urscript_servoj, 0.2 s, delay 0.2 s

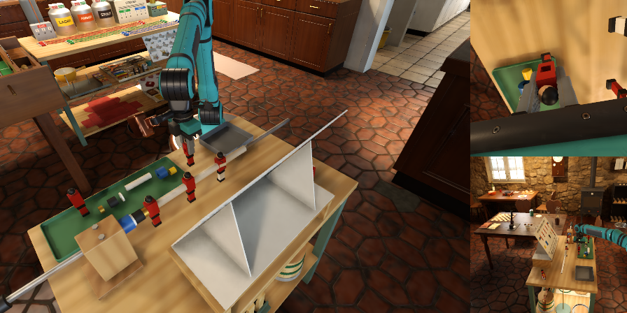R joints -1 9 92 0 79 45, 751 9 133, 0 1 -100, 70 71 0, 21. Base. Camera 1393 177 672, -75 -2 -66, -2 100 0
servoj([-0.0108, 0.1618, 1.5989, 0.0075, 1.3797, 0.7840])
rq_move(205)
set_base([0.000, 0.000, 0.0000])

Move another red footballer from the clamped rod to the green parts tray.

servoj([0.1181, 0.3102, 1.4092, 0.0015, 1.4178, 0.6564])
rq_move(228)
set_base([0.000, 0.000, 0.0002])
